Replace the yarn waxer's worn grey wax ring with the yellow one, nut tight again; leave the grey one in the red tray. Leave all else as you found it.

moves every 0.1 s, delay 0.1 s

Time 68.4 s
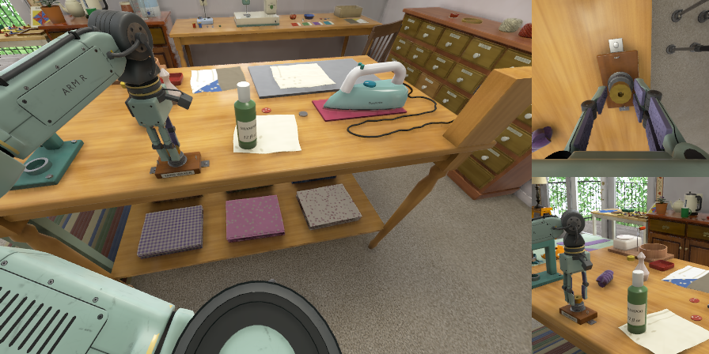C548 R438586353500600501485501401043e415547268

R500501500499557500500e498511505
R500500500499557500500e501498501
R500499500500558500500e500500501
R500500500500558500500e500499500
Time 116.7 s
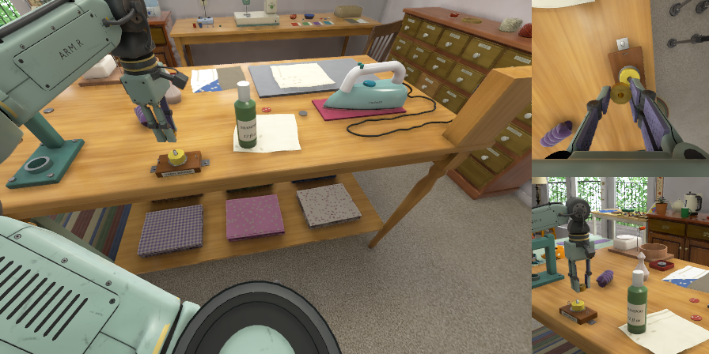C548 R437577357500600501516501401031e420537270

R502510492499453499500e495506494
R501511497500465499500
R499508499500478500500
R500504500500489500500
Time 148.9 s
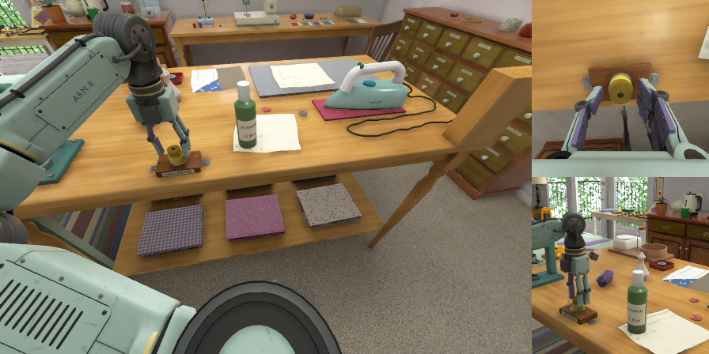C548 R438586354500600500599500510056e414551271

R500481499
R501474498
R504470493e505484498
R507471487e504483493
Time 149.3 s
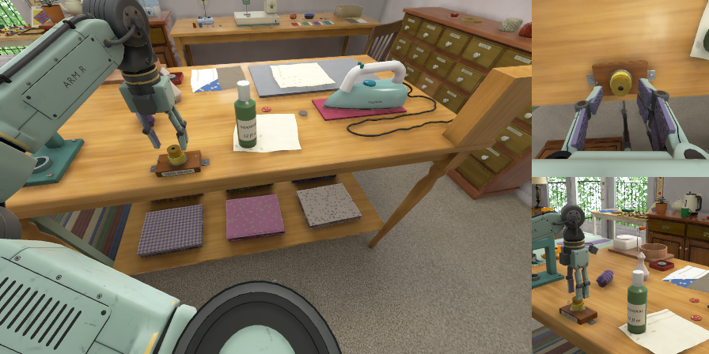C548 R438577353500600500599500510056e416546271

R510473481e503485489
R511477480e502488488
R509484484
R506490490
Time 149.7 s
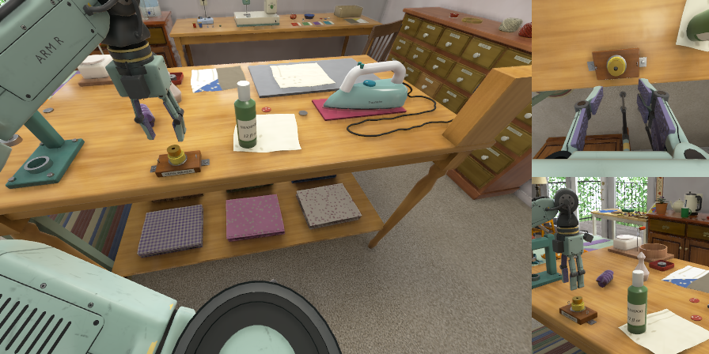C548 R442567346500600501599500510056e417541267

R503496495
hold
hold
hold
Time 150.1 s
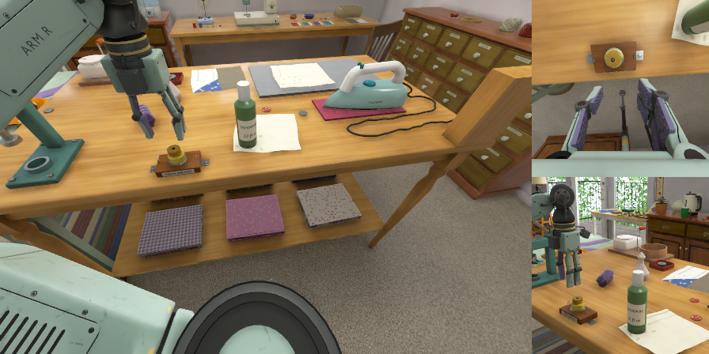C548 R443565344500600500599500510056e417541266

hold
hold
hold
hold
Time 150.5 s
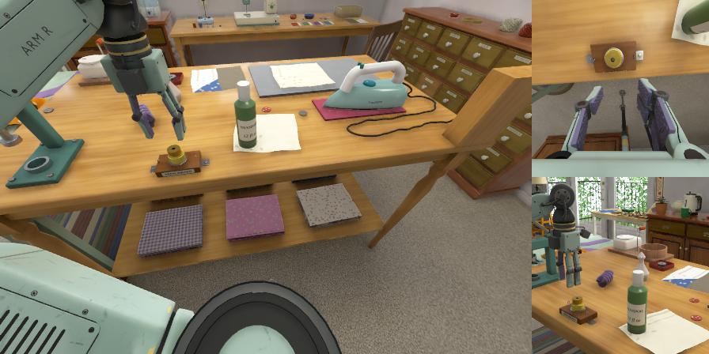C548 R443565344500600500599500510056e417541266

hold
hold
hold
hold
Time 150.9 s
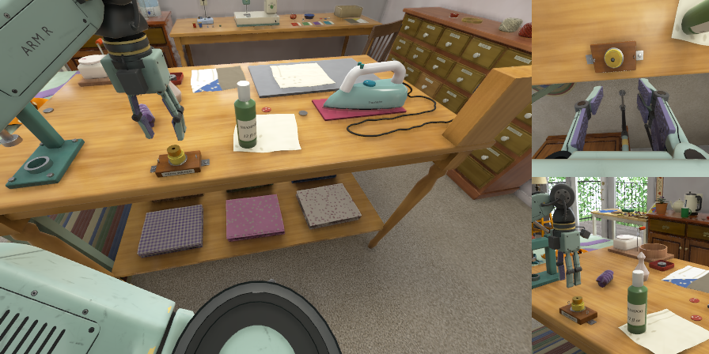C548 R443565344500600500599500510056e417541266

done
